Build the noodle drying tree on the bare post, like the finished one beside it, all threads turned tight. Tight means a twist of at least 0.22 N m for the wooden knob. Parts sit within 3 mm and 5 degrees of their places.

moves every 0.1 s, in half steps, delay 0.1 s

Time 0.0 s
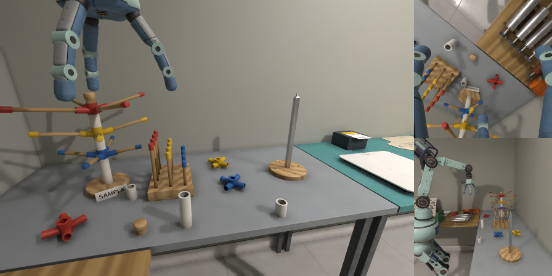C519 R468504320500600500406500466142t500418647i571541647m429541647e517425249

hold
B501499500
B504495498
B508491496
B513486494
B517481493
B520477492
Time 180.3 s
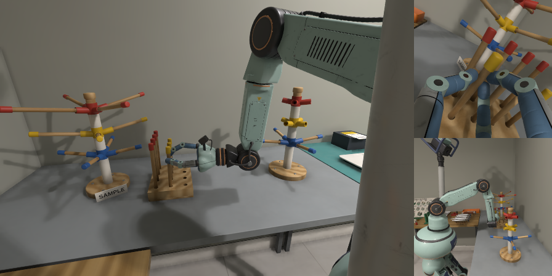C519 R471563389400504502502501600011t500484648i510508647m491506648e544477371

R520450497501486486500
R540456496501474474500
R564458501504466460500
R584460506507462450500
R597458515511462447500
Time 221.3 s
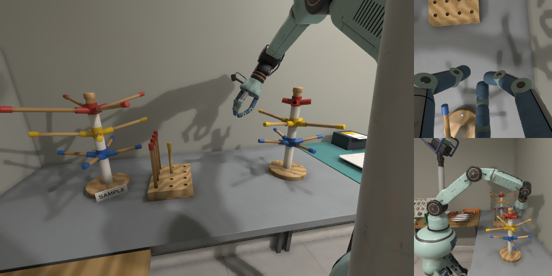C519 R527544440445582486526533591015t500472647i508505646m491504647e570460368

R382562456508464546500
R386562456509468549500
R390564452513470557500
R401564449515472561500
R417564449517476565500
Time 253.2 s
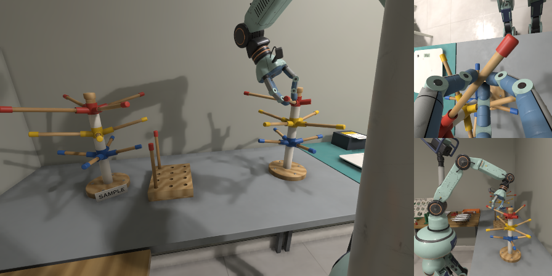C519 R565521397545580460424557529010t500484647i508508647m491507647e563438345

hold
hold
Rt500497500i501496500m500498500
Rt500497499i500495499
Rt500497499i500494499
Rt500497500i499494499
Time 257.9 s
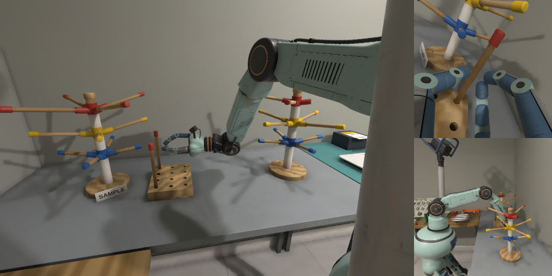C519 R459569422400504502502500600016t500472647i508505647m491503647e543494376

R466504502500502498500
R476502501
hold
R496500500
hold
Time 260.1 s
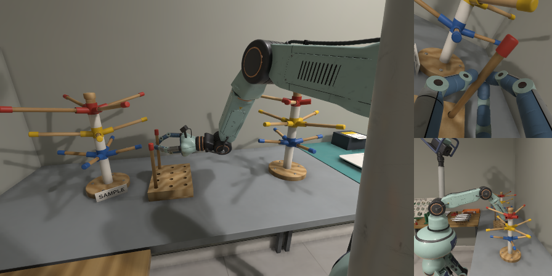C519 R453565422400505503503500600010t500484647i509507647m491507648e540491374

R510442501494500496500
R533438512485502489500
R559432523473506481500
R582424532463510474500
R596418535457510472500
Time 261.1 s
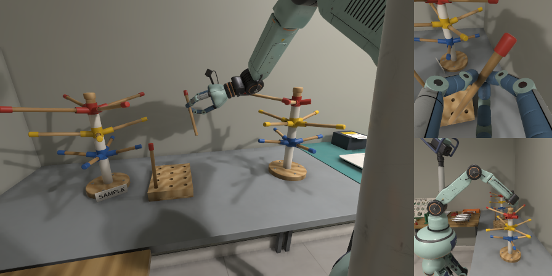C519 R491528436409541506527546585010t500484647i509507647m491508648e565451361

R606428546469524476500
R610436546471526476500
R614442546473528477500
R618448546473532479500
R618456546475536479500
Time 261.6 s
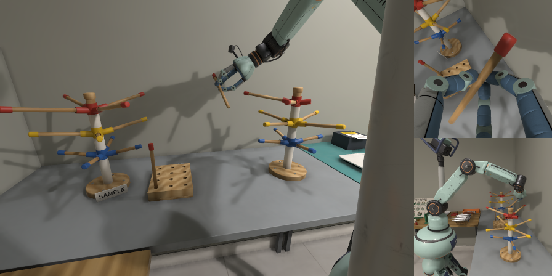C519 R522510449423563513556557560010t500484647i509507647m491508648e575446357

R618466544477538479500
R624472545479540479500
R624484541481542481500
R628492539483544481500
R628502535483544481500
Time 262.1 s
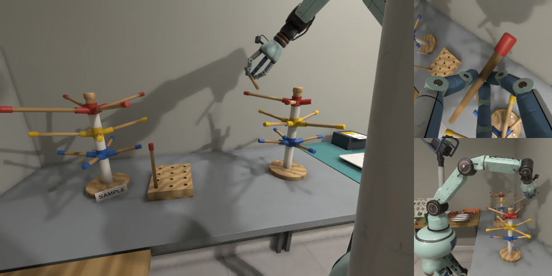C519 R557503461443579523582553522010t500484647i509507647m491508648e584449360

R631510531483546481500
R631522527483546481500
R629532521483546481500
R624540513481546479500
R614544504481542477500
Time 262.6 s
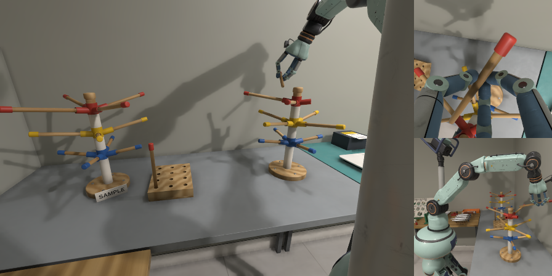C519 R593508468470591528590537477010t500484647i509507647m491508648e594458366

R592546495485536479500
R565542489489526483500
R527532481493514490500
R499524478496506496500
R489512483
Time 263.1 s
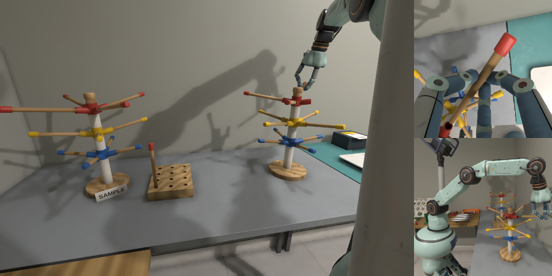C519 R612518465490597523585521451010t500484647i509507647m491508648e596458366

hold
hold
R500502500
hold
hold
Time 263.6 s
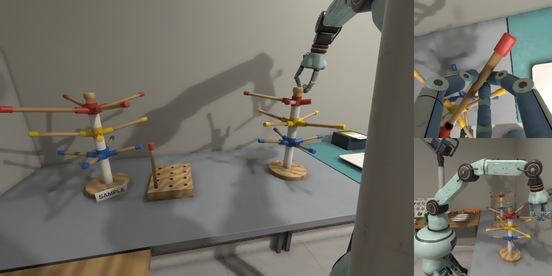C519 R611519463490597523585520451010t500484647i509507647m491508648e595457365

R498504494496502502500
R495506488492502504500
R495506488
R493504490498500502500
R493502488
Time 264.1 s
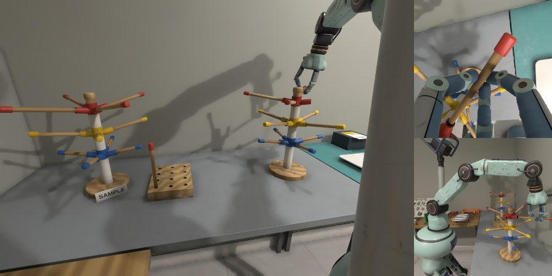C519 R609520461488597519584520450010t500484647i509507647m491508648e595456364

R491502485
R489502481
R485504477
R485504475
R489504477
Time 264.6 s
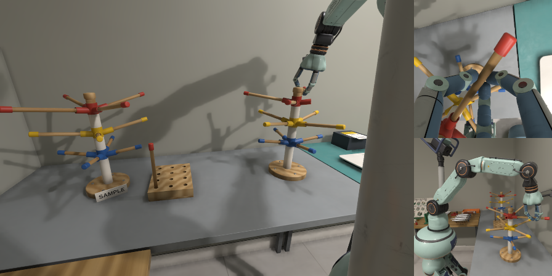C519 R606521456488597519584520450010t500484647i509507647m491508648e593450359

R493502488
hold
R500502500
hold
Rt500497499i499496499
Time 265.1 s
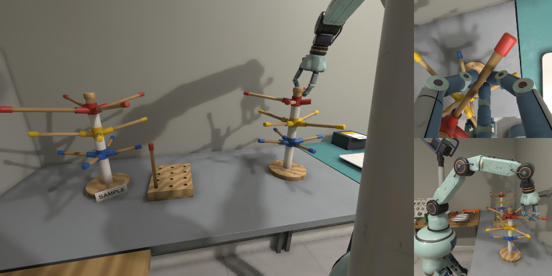C519 R605522454488597519584520450010t500484647i509507647m491508648e592448358

Ri499495499
Rt500497499i500495500m499495498
Rt500497499i499495500m499496499
Rt500497499i499497500
Rt500497499i498499499m500498499
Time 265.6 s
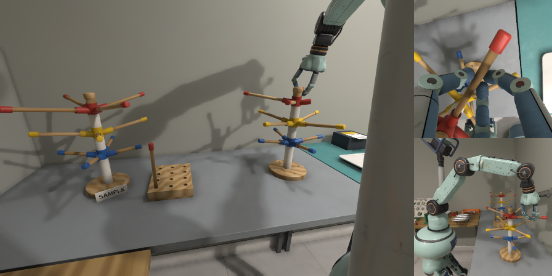C519 R606522454488597519584520450012t500477647i509503647m491504647e592448358

Rt500496499i498501499m501499499
hold
Rt500494501i501503500m501502501
Ri501502500m502503501
Rm502503501
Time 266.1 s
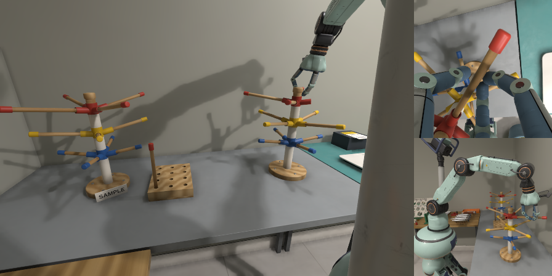C519 R605522454488597519584520450017t500470647i508505646m492506647e592448358

Rm501501500
Rm500499499
R500496498m499498499
R504484494
R507468488m499499500
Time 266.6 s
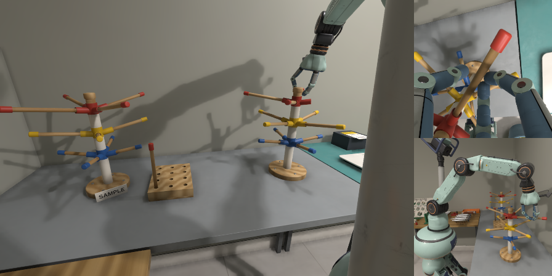C519 R606520453488597519584520450017t500469647i508505646m492505646e592447357

R503458486502496500500t500501500
R493454488502490502500
R465456486503476510500t500502500
R435460483505460516500
R413470477507446520500
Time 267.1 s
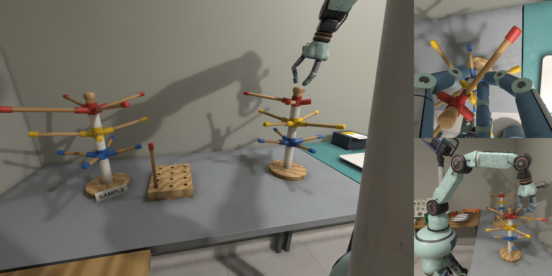C519 R598508449478596519590527466016t500471647i508505646m492505646e591443353

R401482473507440522500
R391492470511438525500
R386504468511438527500
R382516466512440529500
R384524466512444531500
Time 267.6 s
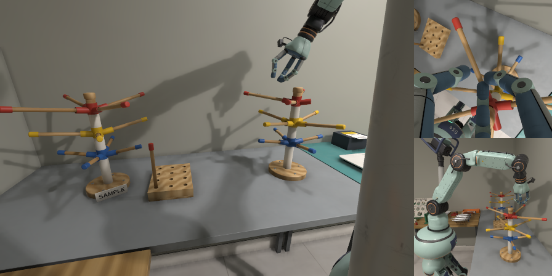C519 R568507441450586508585548521016t500472647i508505646m492505646e586441351

R382532464512446529500
R382538464513450527500
R384544464513456527500
R384548462515458527500
R388550462515462523500
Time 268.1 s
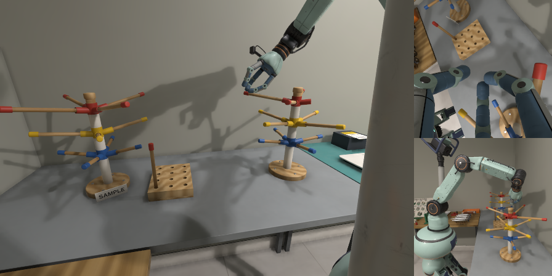C519 R533518429429570489549560563016t500472647i508505646m492505646e578443354

R388552460515466521500
R390552460515468521500
R390554458515466523500
R392558454517468525500
R394558454519470525500
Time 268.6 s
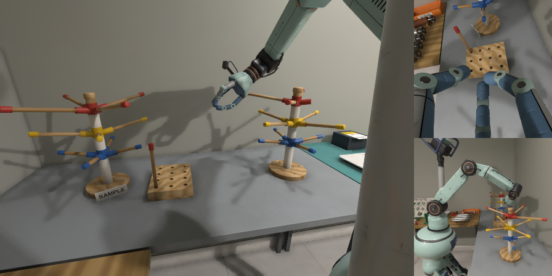C519 R505532418422558476517556581016t500472647i508505646m492505646e567450360

R398560451521470527500
R401562449522470533500
R407568445524470539500
R417574443526474543500
R431582444527480550500
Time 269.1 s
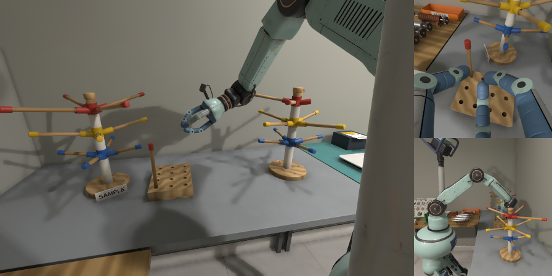C519 R479549403415538464478536591016t500472647i508505646m492505646e554464367

R445586447529486556500
R468580458527496556500
R488572469523506549500
R493550480516510533500
R489526487509506517500
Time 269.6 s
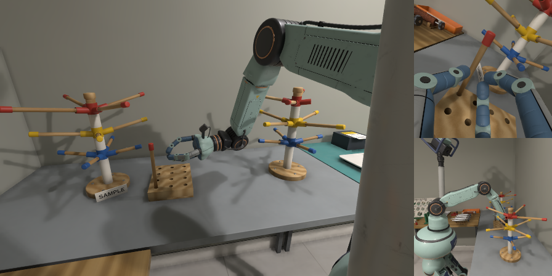C519 R470568393406506467467502595016t500472647i508505646m492505646e546487375

R490510491504502508500
hold
hold
hold
R484500495
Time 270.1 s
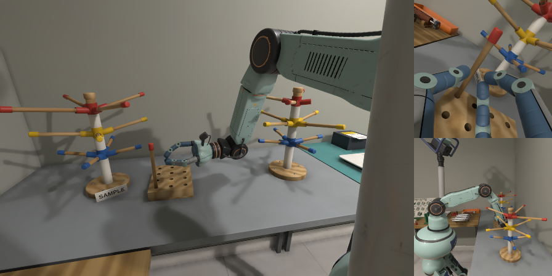C519 R469569392405503468468499595016t500472647i508505646m492505646e545489375

R468502490498500498500
R461502488
R461502486498500498500
R469502488
R476502493500500498500
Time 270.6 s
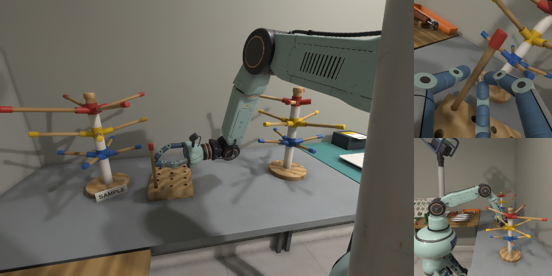C519 R459569389405504468468501595016t500472647i508505646m492505646e539490373

R488500497
hold
hold
R500500500
Rt500503501
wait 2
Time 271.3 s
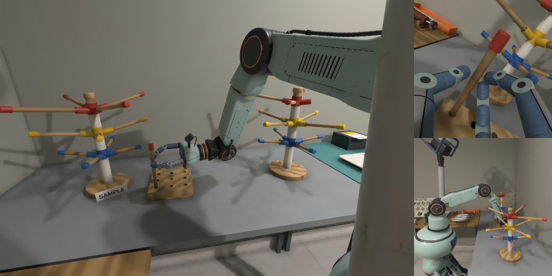C519 R458569388405505468468501595015t500473647i508505646m492505646e538489373

Rt500503501
Rt500503501
Rt500503501
Rt500504500
Rt500505499
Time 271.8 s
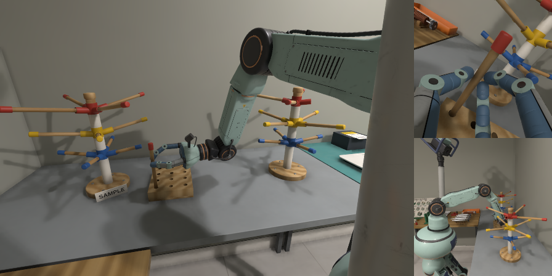C519 R458569388405505468468501595011t500478649i508505646m492505646e538489373

Rt500506499
Rt500506499
Rt500506499i500499501
Rt500507498i501497500
Rt500508497i500495500m500498500
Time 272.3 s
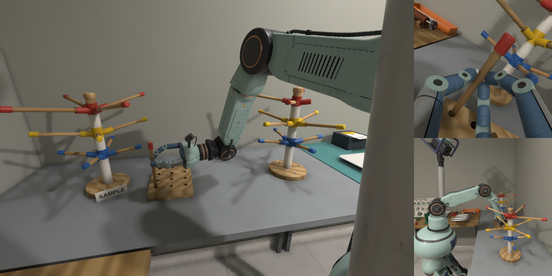C519 R458569388405505468468501595010t500482649i508507647m491506647e538489373

R500496500t500509496m500496500
R500478498t500510496i499494499m500495500
R500458496
R502446494
R509442490504496500500
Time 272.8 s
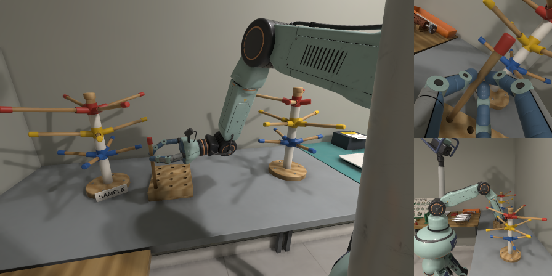C519 R458560387405505468468501595009t500483648i508506648m491506648e539482371

R531436482512484499500t500508497m499499499
R556428471522472495500t500509496m498499499
R580428462532462494500t500510496m497498500
R596430457540454494500m498496499
R606436458542454494500m499495499
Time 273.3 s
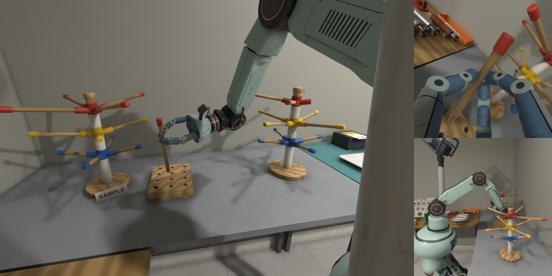C519 R475543379417519447444482581010t500483648i508507648m490507647e549462364

R610440460542454496500t500510495i499495498m501494498
R616442460540452498500
R618446460538452498500
R616450462536454498500
R616452462534454498500
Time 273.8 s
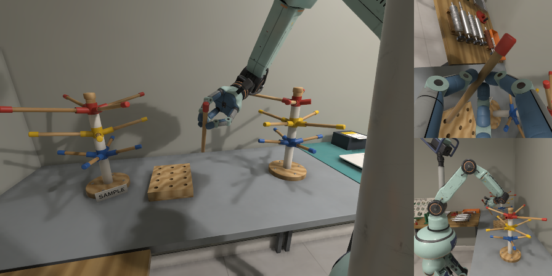C519 R506529368443544430418460541010t500484648i508507647m490507647e562442350

R620456464532454496500
R624460469530454494500
R626466475526456491500
R629472481527456489500
R629476491527458489500
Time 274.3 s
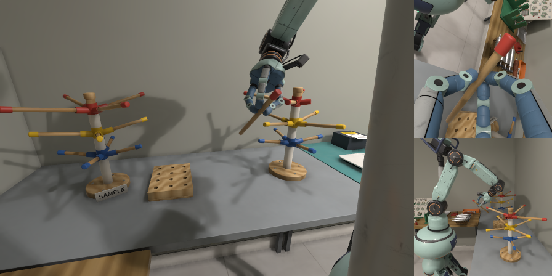C519 R544519359478568430409460490010t500484648i508507647m490507647e571429333

R632480499527460487500
R634486509529462488500
R631490519529464488500
R629492529529466488500
R626496539531466490500
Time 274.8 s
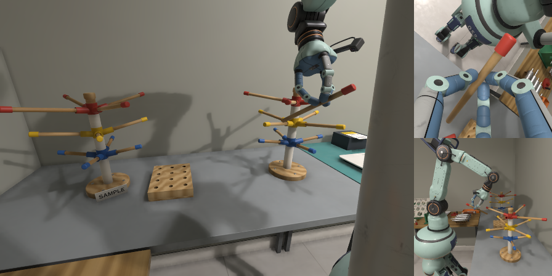C519 R577516363503584446414474456010t500484648i508507647m490507647e577423320

R622500549532464492500
R621502557534464494500
R615502564536464496500
R612502572540464496500
R606502580540464496500
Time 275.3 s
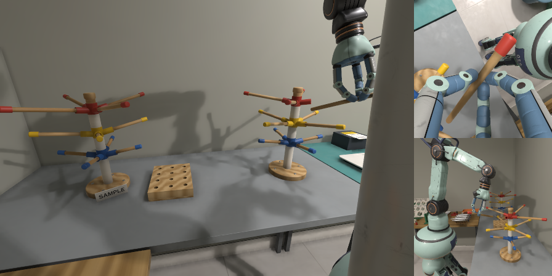C519 R612517382519597483435499424010t500484648i508507647m490507647e580422315

R596502581540466496500
R572502574536472496500
R543504558528480496500
R512510543516488497500
R489514525508496496500
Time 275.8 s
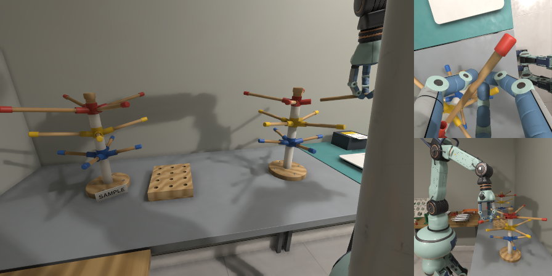C519 R625518398521597509450519415010t500484648i508507647m490507647e582423317

R487508513
hold
hold
hold
R496502506500496502500
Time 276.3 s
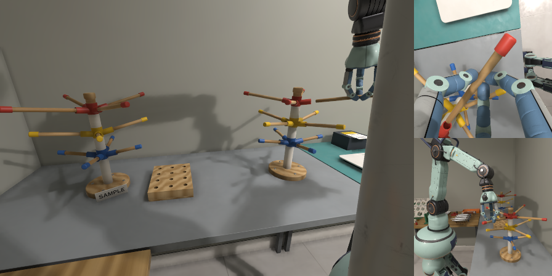C519 R623519400523597511451521415010t500484648i508507647m490507647e582423317

R491502510500494502500
R489502509
R490502507
R488502507
R485502509
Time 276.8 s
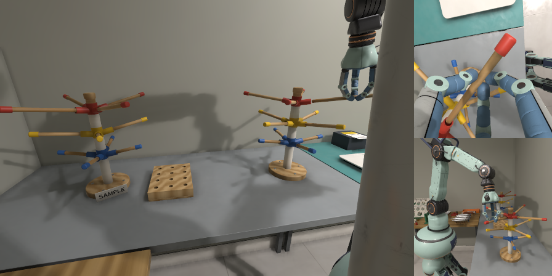C519 R620520402522597511453521414010t500484648i508507647m490507647e582423319

R481504511
R477506513
R475506515
R479504513
R488502505
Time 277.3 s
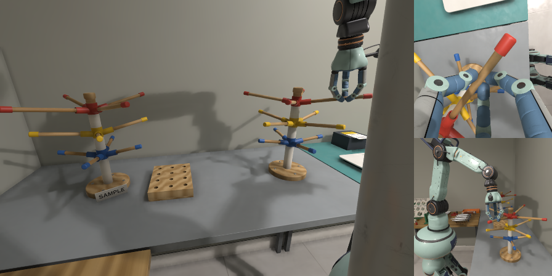C519 R614521405522597511453520414010t500484648i508507647m490507647e582424321

hold
R500500500
hold
hold
Rt500506497i500498500m501497500
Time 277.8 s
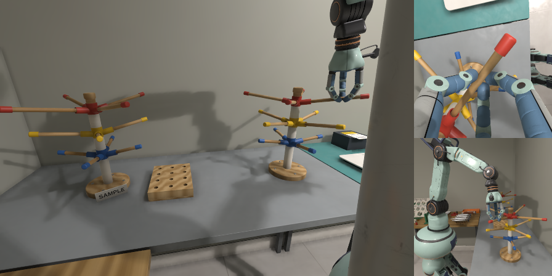C519 R614521405522597511453521414010t500484648i508507647m490507647e581424321

Rt500497499m502497500
Rm501496500
Rt500497499m502495499
Rt500497499m502495498
Rt500497499i500499499
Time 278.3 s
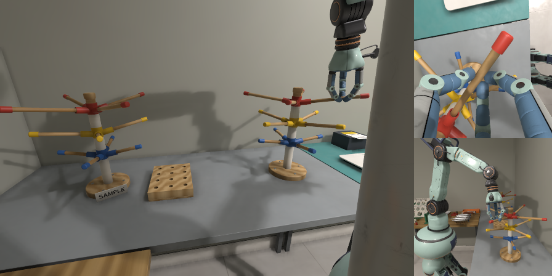C519 R614521405521597511453521414012t500477647i508505647m492503647e581424321

Rt500497499m500498498
hold
hold
Rt500493501m499505502
Rt500494501m500505502
Rt500495501m500503501
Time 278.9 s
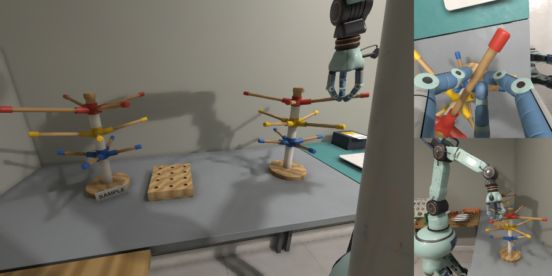C519 R614521405521597511453521414015t500472647i508505646m492504646e581424321

Rm500499500
R498498500t500505499i512507500m488505499
R494486496t500494499i524514500m476513500
R489470489t500481499i532519500m468518500
R487458489t500479500i526515500m474515500
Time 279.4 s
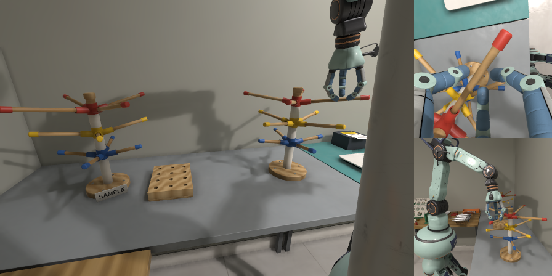C519 R612517404522597511453521414061t500459647i532519647m468519647e581423319

R486450491
R486444493498498500500
R486440491
R486438493
R486440493
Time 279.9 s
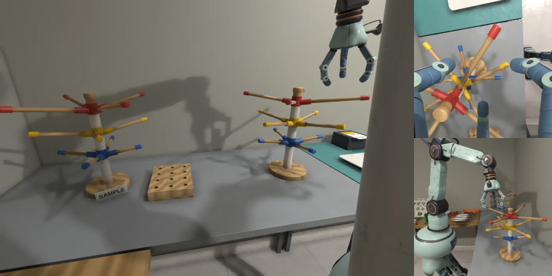C519 R609502402522597511454520414083t500450647i543525646m457525646e579421312

R488446493
R490456495
R494474498
hold
R500500500
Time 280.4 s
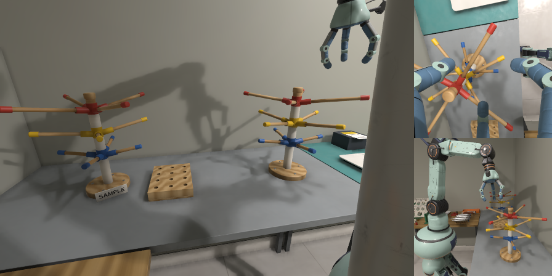C519 R607493401522597511454520414083t500450647i543525646m457525646e578421309

R500500500
R500504500
R504526500
R508550500
R510568499
R510576499
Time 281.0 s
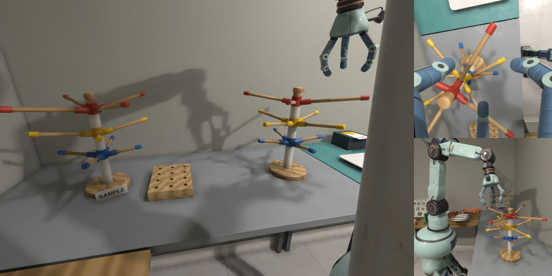C519 R608502401521597511454520414083t500450647i543525646m457525646e579421311

R512578499
R512574499
R510562499
R508550500
R506540500
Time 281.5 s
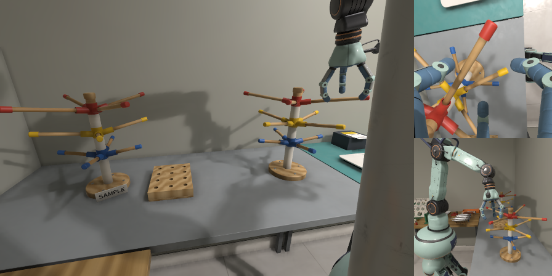C519 R611521401522597511454520414083t500450647i543525646m457525646e580423317

R504534500
R502520500
hold
hold
hold
R498500496
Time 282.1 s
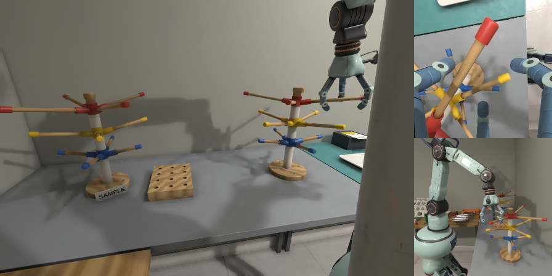C519 R612525401522597511454520414083t500450647i543525646m457525646e581423319

R496500494
R496500492
R496500492
R494498492
R494498492
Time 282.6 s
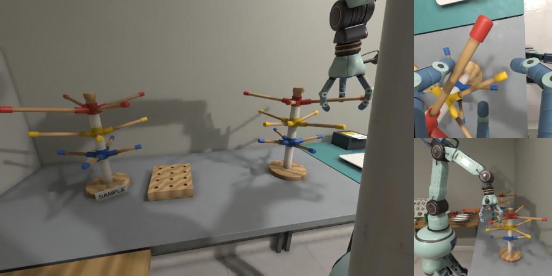C519 R610525398522597511454520414083t500450647i543525646m457525646e580423317

R494500492
R494502492
R496500492
R496500492t500502500
R496500492t500504500
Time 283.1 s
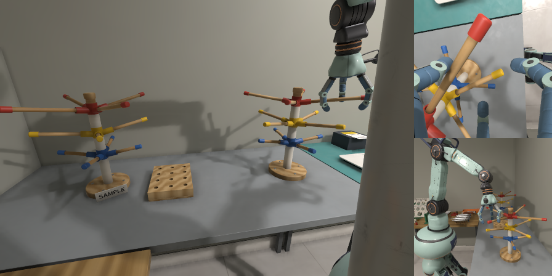C519 R610525397522597511454520414086t500447647i543525646m457525646e580422315

hold
Rt500506500
Rt500507500
hold
R496500494t500508499
R495500490t500509499
hold
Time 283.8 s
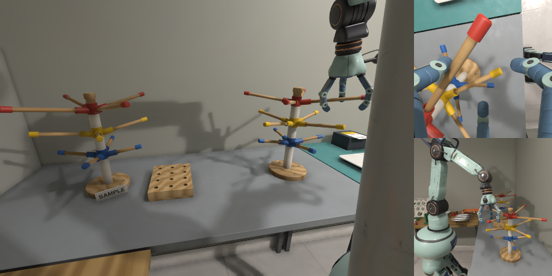C519 R609525396522597511454520414086t500446646i543525646m457525646e579422314

R496502494500502500500t500510499
R500500498500500500500t500511499
R500500498
Rt500511500
R498502496t500511500
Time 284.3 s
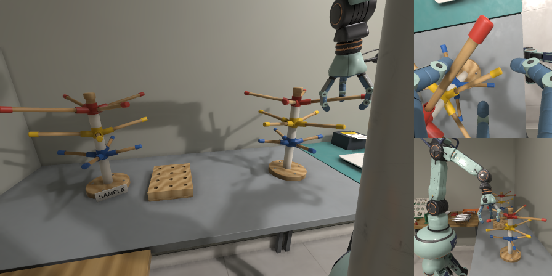C519 R609525396522597512454521414084t500448646i543525646m457525646e579422314

hold
hold
R502502502498502500500t500510499
R506502508
R509502513
